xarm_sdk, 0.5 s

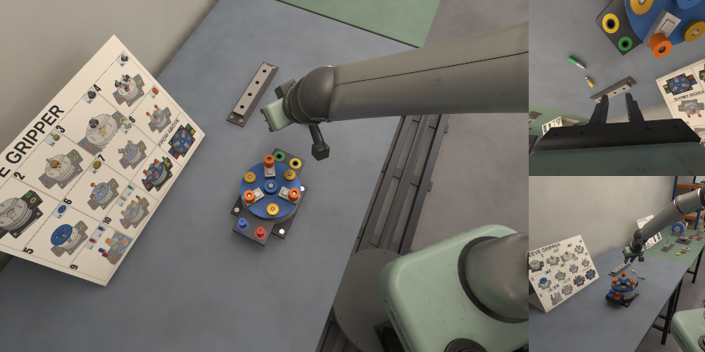R 496 306 155, 52 8 -85, -18 98 -2, 30. Base. Camera 155 464 686, 37 -14 -92, -34 -94 1
arm.set_servo_cartesian([496.0, 306.3, 155.3, -178.6, 31.5, -169.0])
arm.set_gripper_position(233)
base.move(0.0, 0.0, 0.0)

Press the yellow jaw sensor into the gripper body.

arm.set_servo_cartesian([579.7, 257.3, 122.1, -179.3, 1.1, -163.2])
base.move(0.1, -0.1, 0.0)
